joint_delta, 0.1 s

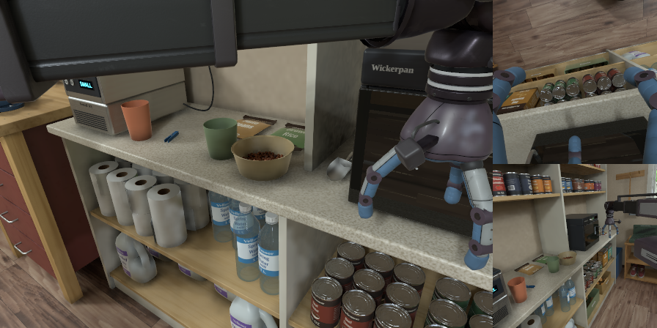R joints -4 112 112 0 -90 -87, 713 51 135, 0 0 -100, -3 100 0, 126, tips 0 -71 147, 62 35 147, -62 35 147. Torso joints 751. Camera 454 -248 387, 12 89 -45, 99 -16 -5

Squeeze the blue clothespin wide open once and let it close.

R450488489500500495485t500506500i491495500m509495500
